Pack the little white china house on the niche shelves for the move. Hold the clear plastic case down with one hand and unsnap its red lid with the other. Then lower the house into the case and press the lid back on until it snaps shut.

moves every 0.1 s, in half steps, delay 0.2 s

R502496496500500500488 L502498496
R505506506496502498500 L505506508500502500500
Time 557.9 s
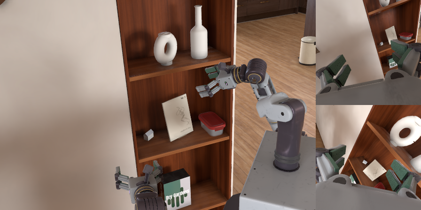C526 R534646597419535547539473588112e623714587 L469676496478511597597503522112e496737366

R506524520490504497476 L510520525502506498500
R508544537484508496500 L516538547501508494500
R511560553478512496481 L522554566501512492500
R514570563471516495500 L527562578503514492500
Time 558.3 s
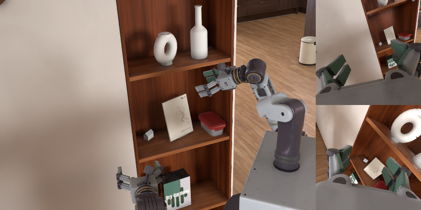C526 R535649600420539547540477588087e623716586 L470680500480510598598502519112e496738368

R514576569469518493479 L530566582503516492500
R514576569469520493500 L528566584503514492500
R514576569469522495480 L526568584503514494500
R512576569471524495500 L526566584504512496500
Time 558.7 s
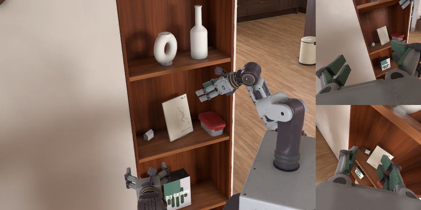C526 R538665614428551546550493586058e624724580 L476693517491510599599496509112e498743377

R513576571475526492480 L524566584502508498500
R513574571479528492500 L522564586504506500500
R515574571481528492500 L520564588504502504500
R515574571485530491500 L516562585507498505500
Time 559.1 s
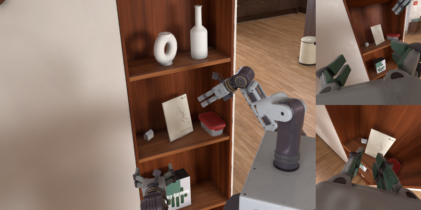C526 R541682630438564546565508576030e626727576 L481708536499508600600493502112e501747388

R515572573489532489500 L514556581509496507500
R515570573491534487500 L510546567509494509500
R515568575495534486500 L507530550507492509500
R517568571497530486500 L503516528505494506500
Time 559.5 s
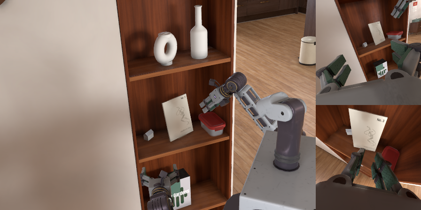C526 R544699646454573551580510559030e628727575 L485721555498503600600497502112e505749401

R520562566499526486500
R519548552501522488500 L500498498
R515534537501518492500
R510518521502510496500
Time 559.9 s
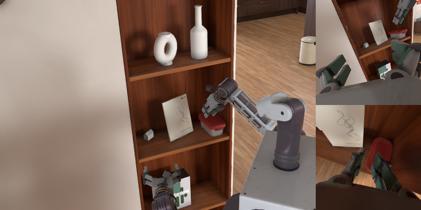C526 R548714662473579556592503540030e629724578 L485725560495500600600500505112e508750407

R505504508502504498500
hold
hold
hold
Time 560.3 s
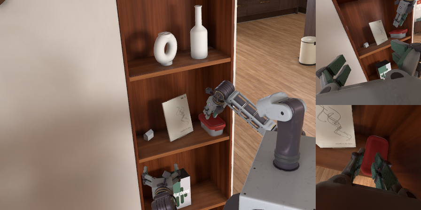C526 R549719666479579558594500534030e630723579 L485725560495500600600500505112e508750407

hold
R502494496
R501492494 L502494496
R501490494 L501494494
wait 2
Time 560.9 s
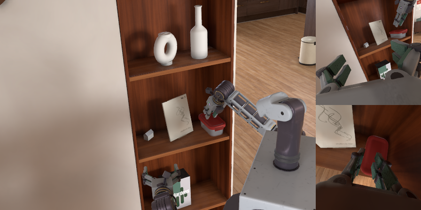C526 R549718665479579558594500534030e630723579 L485725560495500600600500505112e508750407

hold
R504506518500506500500 L502496498
R508514539500514500500
R509520557500520500500e494468525
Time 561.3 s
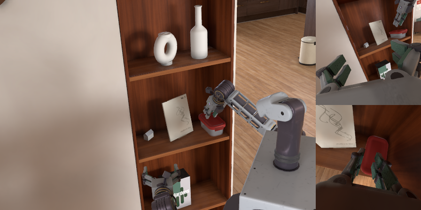C526 R549718665479579558594500534030e630723579 L485725560495500600600500505112e508751407

R510522563500522500500e497460530
R511520555500520500500e494468525
R509520535502514502500e499476516
R505518516502508502500e509478509
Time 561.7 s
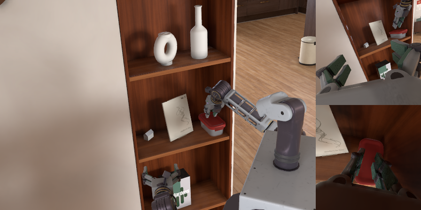C526 R551722677487579559598500522030e629717583 L485724560495500600600500505112e508750407

R502522502e511486505
R496518496e502494502
R489514493
R483504490
